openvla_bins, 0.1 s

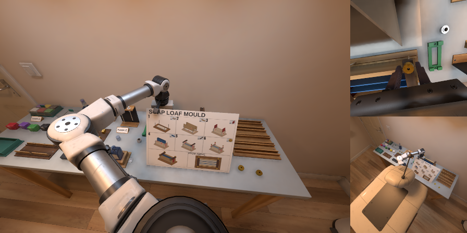R -66 16 711, 0 73 68, -100 -1 1, 36. Base. Camera 1487, 0 -73 -68

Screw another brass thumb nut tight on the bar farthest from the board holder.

128 128 128 129 98 100 84 128 128 128
